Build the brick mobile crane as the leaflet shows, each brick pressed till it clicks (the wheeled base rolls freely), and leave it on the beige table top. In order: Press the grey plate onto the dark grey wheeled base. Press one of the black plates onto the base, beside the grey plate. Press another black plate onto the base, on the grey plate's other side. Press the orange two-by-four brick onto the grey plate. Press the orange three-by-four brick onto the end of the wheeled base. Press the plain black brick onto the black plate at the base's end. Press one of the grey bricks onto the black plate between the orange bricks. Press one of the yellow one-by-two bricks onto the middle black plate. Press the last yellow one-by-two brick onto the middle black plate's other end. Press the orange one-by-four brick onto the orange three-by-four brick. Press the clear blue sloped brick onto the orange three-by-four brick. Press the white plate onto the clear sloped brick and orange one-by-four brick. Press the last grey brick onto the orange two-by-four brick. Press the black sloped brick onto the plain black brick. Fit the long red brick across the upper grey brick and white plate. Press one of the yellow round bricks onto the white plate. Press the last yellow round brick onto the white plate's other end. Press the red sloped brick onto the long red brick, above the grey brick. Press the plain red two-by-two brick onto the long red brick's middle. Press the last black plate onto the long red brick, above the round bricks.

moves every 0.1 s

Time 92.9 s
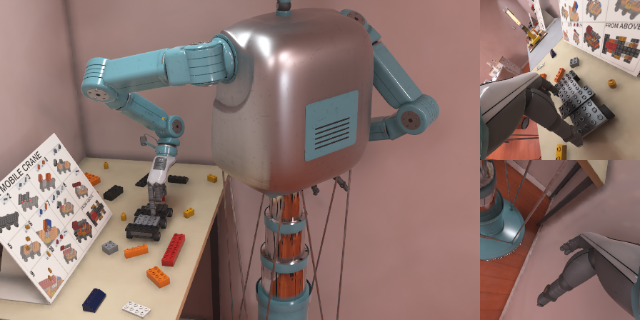C527 R573751684541591495422537551096t515488623i521606624m504606625e621664634 L438730632500600501518499598070t515512623i515399625m506457574e409632624

hold
hold
L501500487499495500500t500495501i500504500e494505483
L502499471499490500500t500489501i500504500e489512463
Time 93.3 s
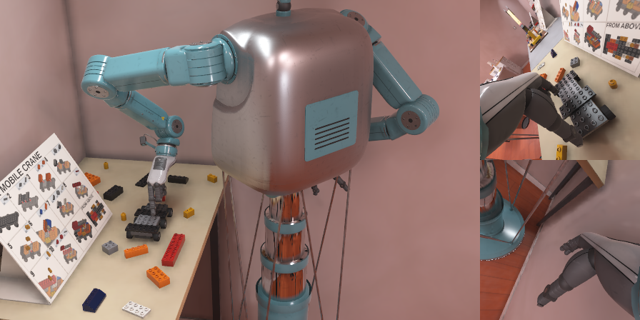C527 R573751684541591495422537551096t515488623i521606624m504606625e621664634 L438730631500600500517500599069t515512623i515399625m506457574e409632622

L504500454500484499500t500492501e486516441
L506500444500480500500t500494501i500498499e488515427
L506500437500477500500t500496500e493505426
L506500435500476500500t500496500i500495498e498496427
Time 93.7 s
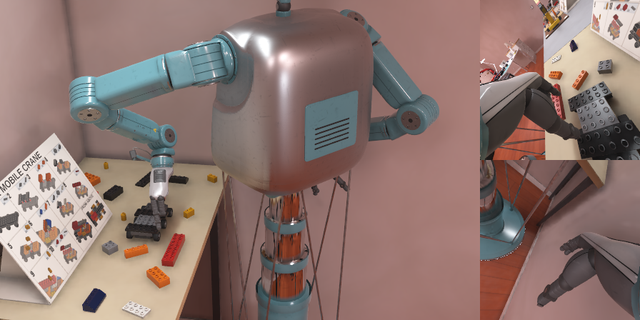C527 R573751684541591495422537551096t515488623i521606624m504606625e621664634 L442730608500600500488500599055t515502625i515407627m506457574e405637595

L507500434500476500500t500493501i500499500m500500499e503489429
L507500435499476500500t500499500i500493498m500499500
L507500439500474500500i500496498
L506502445500474500500
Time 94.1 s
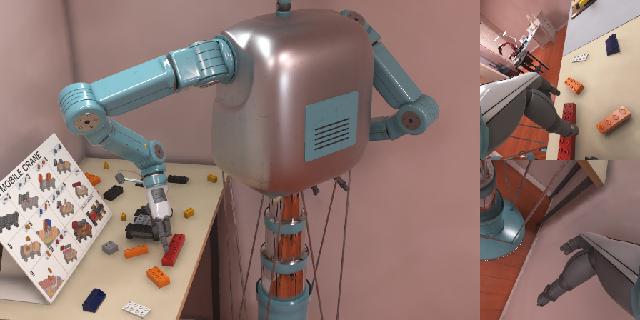C527 R573751684541591495422537551096t515488623i521606624m504606625e621664634 L446730582500600500454500589052t515498625i515405627m506456574e409631568

L504506457500481500500
L502509471500490500500
L501507486i500496498
L500503495t500496500i500496499
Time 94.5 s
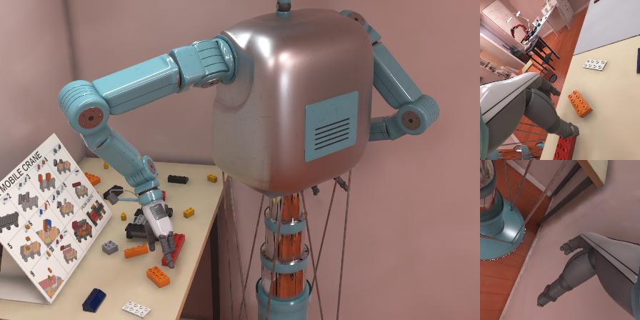C527 R573751684541591495422537551096t515488623i521606624m504606625e621664634 L447733569500600500439500579053t515499625i515407627m506456574e413626559

Lt500484500i500508501m500500498
Lt500501500i500496498m500501500
hold
Lm500500501
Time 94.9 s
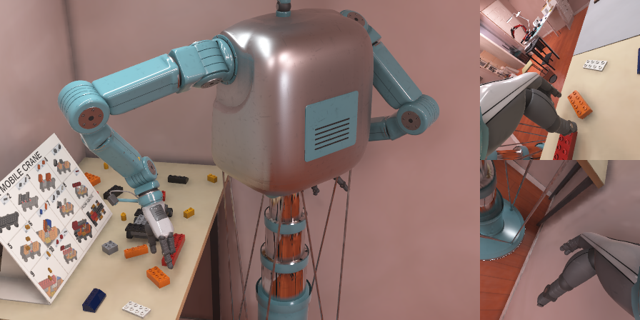C527 R573751684541591495422537551096t515488623i521606624m504606625e621664634 L447733568500600500439500579044t515493625i515412628m506456574e413626559

Li500493498
Li500495498
hold
Lt500490500i500502500m500500499
Lt501478500i501514502m500500497
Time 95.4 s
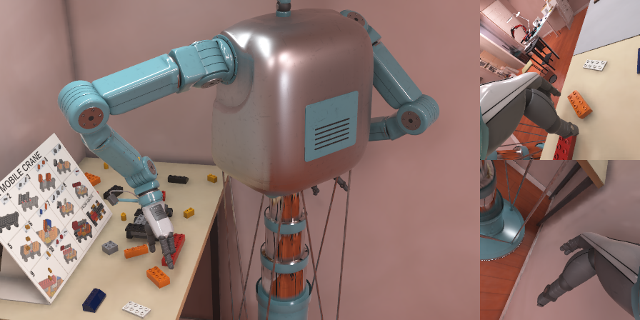C527 R573751684541591495422537551096t515488623i521606624m504606625e621664634 L447733569500600500439500579051t515498625i515408627m506456574e413626559

Lt501468497i501525500
Lt500508500i500486497m500500501
L499502498t499519500i499482497
L497508492i499483497
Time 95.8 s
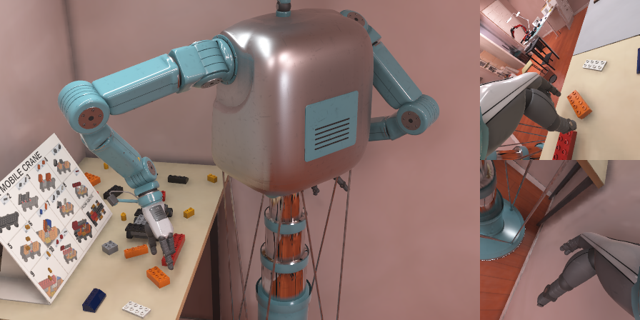C527 R573751684541591495422537551096t515488623i521606624m504606625e621664634 L447734568500600500439500579048t515494625i515406627m506456574e413626559

L495514486500499500500i500499498
L494518486
L495518490
L498517495e501513505
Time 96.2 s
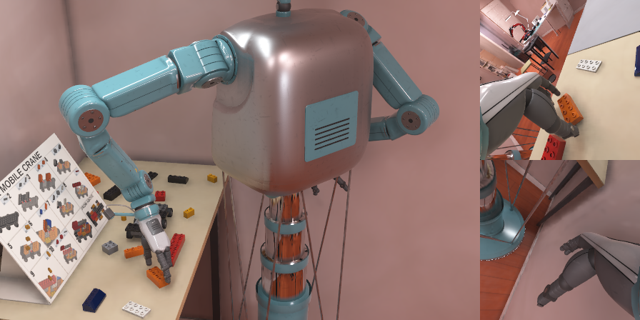C527 R573751684541591495422537551096t515488623i521606624m504606625e621664634 L445740563500600500438500579052t515499625i515408625m506456574e412629561

L500514498
L500508499
hold
L500500500
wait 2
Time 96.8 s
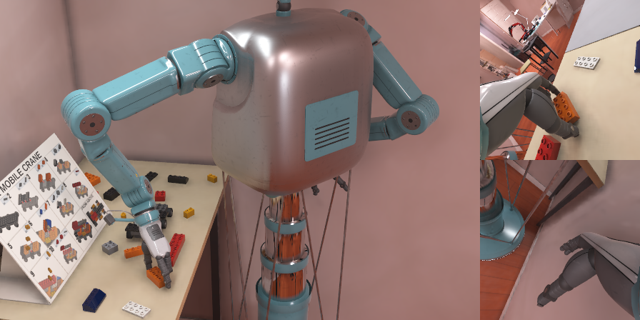C527 R573751684541591495422537551096t515488623i521606624m504606625e621664634 L445744563500600500438500579052t515499625i515408625m506456574e412632562

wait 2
Lt500497500i500504500
Lt500496500i500505500
Li500505500
Lt500496500i500505500
Lt500496500i500505500
Li500505500
Lt500497500i500505500
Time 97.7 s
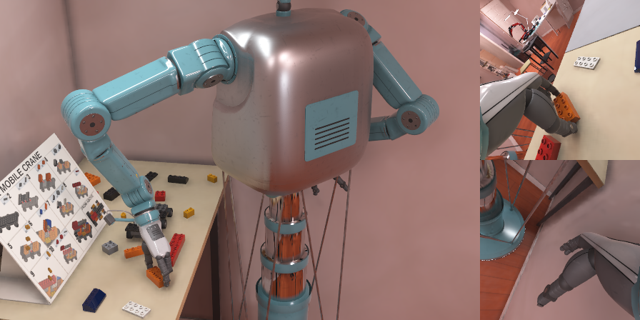C527 R573751684541591495422537551096t515488623i521606624m504606625e621664634 L445744563500600500438500579042t515493625i515417625m506456574e412632562

Lt500501500i500501500
Lt501489500i501511500m500500499
Lt501478498i502521497m500500497
Lt501471496i502527495
Lm500500497
Lt501470495i502528494m500500497
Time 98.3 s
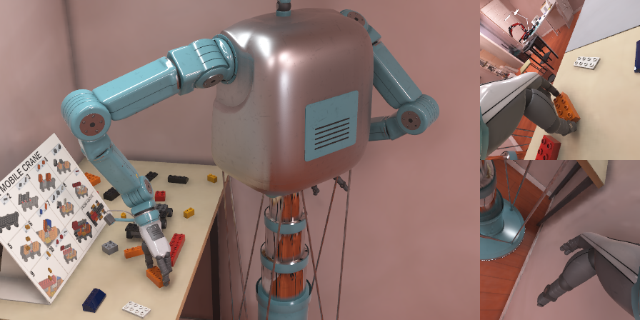C527 R573751684541591495422537551096t515488623i521606624m504606625e621664634 L445744563500600500438500579039t515491625i515419625m506456571e412632562

Lt502471495m500500497
L500497502m500500497
L499487507
L499478516500497500500m500500497
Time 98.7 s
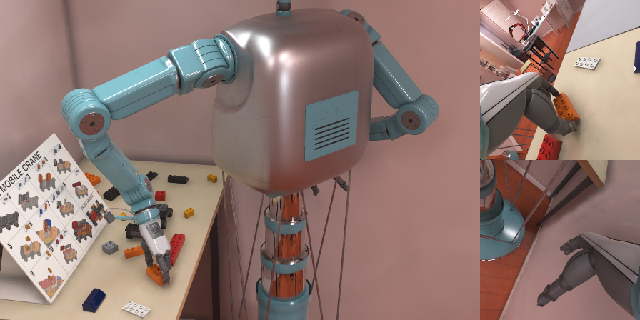C527 R573751684541591495422538551096t515488623i521606624m504606625e621664634 L445742564500600500438500579039t515491624i514419625m506456567e412631561

L498477534500488500500
L497481550500480500500
L495484560500476500500m500500497
L495486564500475499500
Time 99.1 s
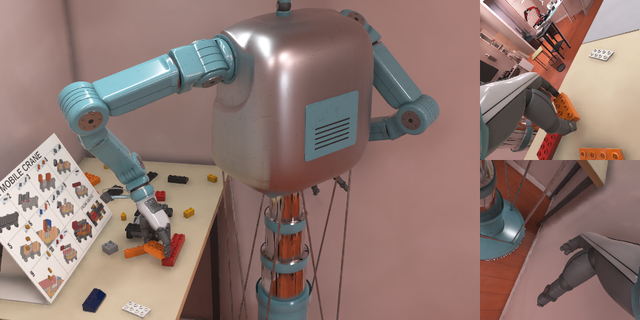C527 R573751684541591495422538551096t515488623i521606624m504606625e621664634 L443733582500600500421500562039t515491624i514419625m506456565e411628562

L494487565500475499500
L490489563500475500500
L482493560500476500500
L477498552500480500500
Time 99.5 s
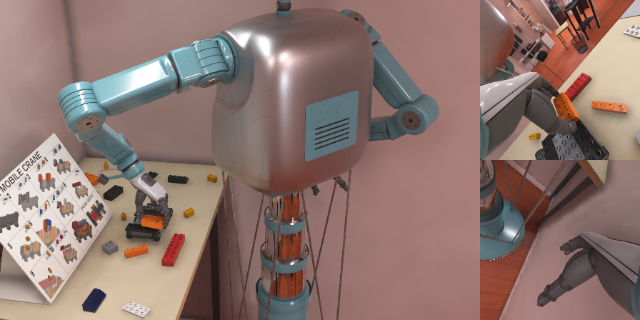C527 R573751684541591495422537551096t515488623i521606624m504606625e621664634 L437729608500600499405501530039t515491624i514419625m507456563e408631570

L480506536501487500500
L487511520501493500500e497506517
L494508508e498503510
L497503503t501471496m500499500
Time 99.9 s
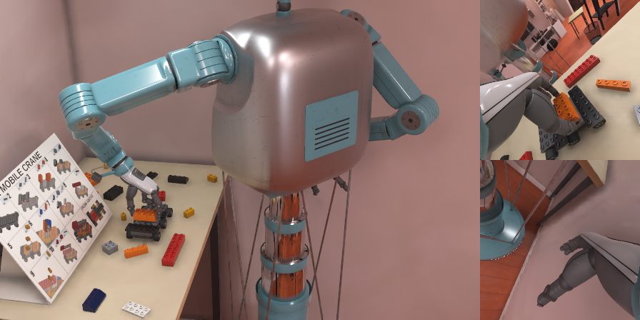C527 R573751684541591495422537551096t515488623i521606624m504606625e621664634 L431731618501600500402501518039t515491624i514419625m507456563e407634577

hold
hold
L500500500500499500500
hold
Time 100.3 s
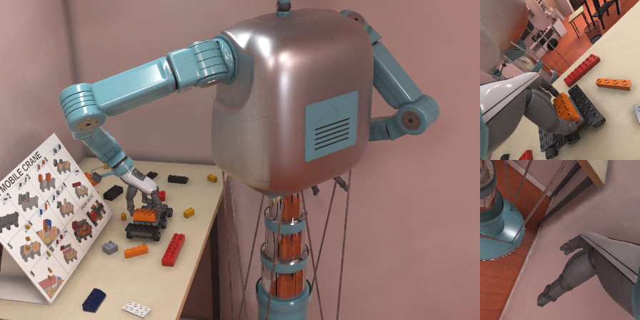C527 R573751684541591495422538551096t515488623i521606624m504606625e621664634 L431731618501600500401501517039t515491624i514419625m506455563e407634577

hold
L501502499
L502504498499501500500
L501505499
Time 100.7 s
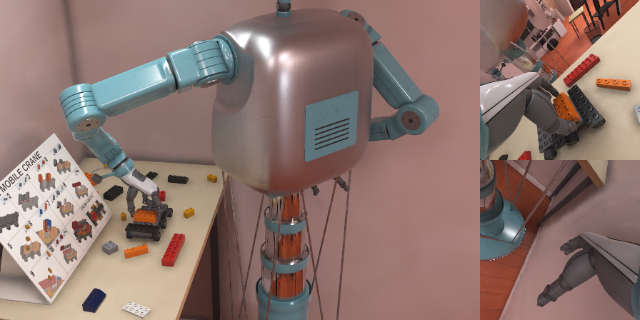C527 R573751684541591495422538551096t515488623i521606624m504606625e621664634 L431733618501600499402501517039t515491625i514419625m506455563e407634577

L500504499499500500500
L501503500
Lt500471495i504528494
L501501500
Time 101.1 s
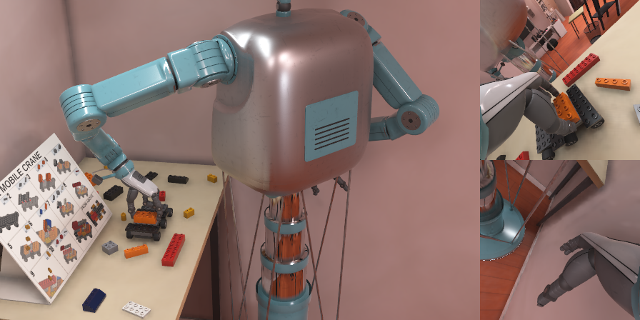C527 R573751684541591495422537551096t515488623i521606624m504606625e621664634 L431733618501600499401501517039t514491624i515419625m506455563e407635578

L500502500
L499505500
L499508500
L499506499
